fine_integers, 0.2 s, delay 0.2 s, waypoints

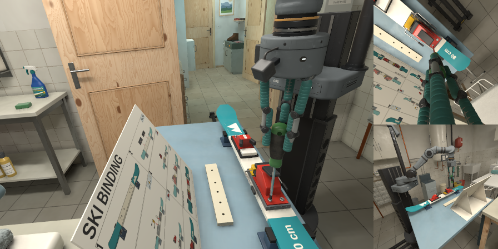R 604 275 242, -1 0 -100, -76 65 1, 31. Base. Camera 960 476 471, -49 -75 -45, -81 58 -7
60399,27549,24163,13129,-28390,-37,3101,0,0,0

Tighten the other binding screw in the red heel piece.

60430,27671,24176,24482,-19565,-144,1574,-18,-35,0
